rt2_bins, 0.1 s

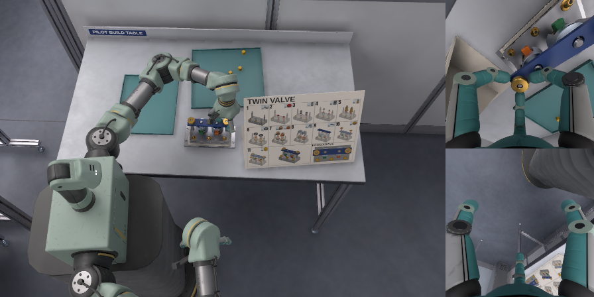R 356 -140 185, 0 0 -100, 0 100 0, 142, tips 0 -82 147, 71 41 147, -71 41 147. L 453 376 98, -1 -1 -100, -96 28 0, 35, tips 0 25 132, 22 -13 133, -22 -12 132. Base. Camera 412 -413 1436, 1 45 -89, 100 -7 -2

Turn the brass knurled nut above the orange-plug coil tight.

0 128 128 128 128 128 128 0 128 128 128 128 128 128 128 128 128 128 128 129 128 128 128 192 128 128 128 128 128 128 128 128 128 128 128 128
